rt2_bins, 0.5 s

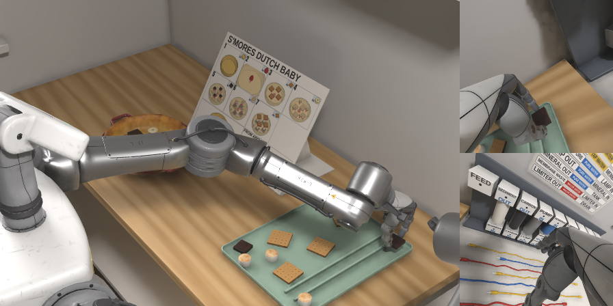R 713 -410 237, 0 0 -100, 97 -26 0, 104, tips 9 -10 133, 25 112 135, 7 113 135, -11 113 131. L 848 -18 51, 0 0 -100, -97 -25 0, 18, tips 15 -26 134, 16 -73 135, 7 -47 76, -11 -44 68. Base. Camera -81 -942 1163, 39 72 -57, 87 -48 -1

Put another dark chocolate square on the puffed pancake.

0 128 128 128 128 128 128 0 128 128 128 128 128 128 128 128 128 128 128 128 123 136 149 128 128 129 221 128 128 128 128 128 128 128 128 128 128 128 128 128 128 128
